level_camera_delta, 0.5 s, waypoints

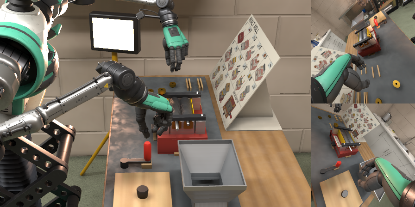R -7 655 1029, 0 100 0, 80 0 60, 18, tips 15 31 124, 23 63 125, 6 64 125, -10 40 66, -21 39 60. L 58 713 1562, 0 100 -1, -34 1 94, 40, tips 15 -20 124, 24 -74 125, 6 -74 125, -10 -40 66, -22 -39 60. Base. Camera 858, 0 49 87, 100 0 0

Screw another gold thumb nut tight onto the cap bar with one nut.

R500500500500500500501t500501500r500500500l499500500 L511557569500431501501t500500500i500500500m500500500r500500499l500500500
